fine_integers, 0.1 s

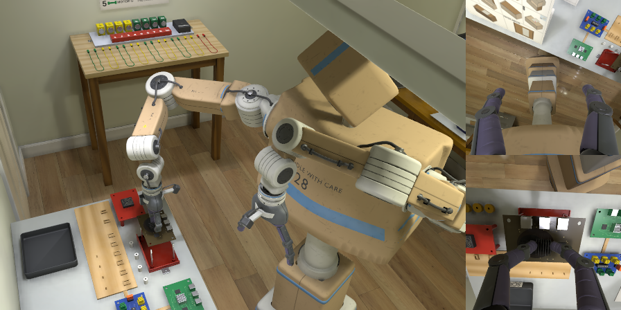R 262 -457 956, 0 0 -100, 41 91 0, 20, tips 0 -19 145, 0 18 146. L 284 -21 1233, 0 0 -100, 0 -100 0, 126, tips 0 75 146, 0 -74 147. Base. Camera 925 390 2095, -60 -50 -62, -66 75 5
26240,-45655,95573,-6599,-30702,-2,2006,0,-1850,14538,0,1816,14638,28405,-2109,123263,-31390,4,41,12610,0,7455,14602,0,-7401,14657,0,0,0

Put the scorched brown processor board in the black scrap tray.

26323,-45594,95632,-6597,-30699,0,511,0,-289,13941,0,-576,13633,28478,-2012,123254,-31396,4,21,12610,0,7455,14602,0,-7401,14657,-302,-303,116
